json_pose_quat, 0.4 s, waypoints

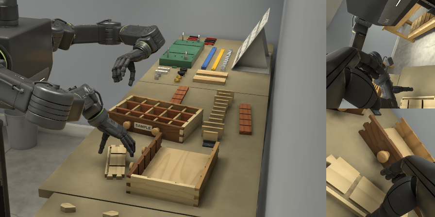R 405 -24 39, 0 0 -100, 96 28 0, 81, tips 12 -9 104, 17 87 105, 3 88 105, -11 89 102, -24 86 87. L 371 152 208, 7 -53 -84, 61 69 -39, 44, tips 13 -11 105, 18 -68 105, 3 -68 105, -11 -68 102, -23 -70 92. Base. Camera 830 -1276 720, -20 90 -38, 97 24 4
{"right": {"position": [0.405, -0.024, 0.039], "rotation": [0.001, 0.601, 0.799, 0.000], "gripper": 0.081, "thumb": [0.012, -0.009, 0.104], "index": [0.017, 0.087, 0.105], "middle": [0.003, 0.088, 0.105], "ring": [-0.011, 0.089, 0.102], "little": [-0.024, 0.086, 0.087]}, "left": {"position": [0.371, 0.152, 0.208], "rotation": [0.122, 0.299, 0.912, -0.251], "gripper": 0.044, "thumb": [0.013, -0.011, 0.105], "index": [0.018, -0.068, 0.105], "middle": [0.003, -0.068, 0.105], "ring": [-0.011, -0.068, 0.102], "little": [-0.023, -0.070, 0.092]}, "base": [0.000, 0.000, 0.000]}

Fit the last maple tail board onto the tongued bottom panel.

{"right": {"position": [0.395, -0.026, 0.013], "rotation": [0.001, 0.601, 0.799, 0.001], "index": [0.018, 0.087, 0.105], "middle": [0.004, 0.087, 0.106], "little": [-0.024, 0.087, 0.087]}, "left": {"thumb": [0.012, -0.011, 0.105], "middle": [0.003, -0.068, 0.106]}, "base": [0.000, 0.000, 0.001]}
